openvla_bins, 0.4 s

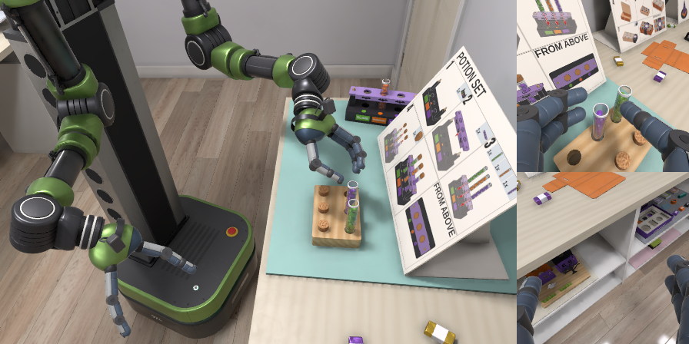R -177 217 680, 64 77 3, -66 56 -50, 126, tips 0 -75 146, 12 74 147, -12 74 147. L 179 -4 779, 55 80 -24, -81 45 -37, 34, tips 0 26 145, 12 -25 146, -12 -25 146. Base. Camera 705, -8 -71 -70

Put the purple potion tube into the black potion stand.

128 128 128 128 128 128 255 128 128 128 128 128 128 128 128 128 132 138 134 128 128 128 68 128 128 128 128 128 128 128 128 128 128 128 128
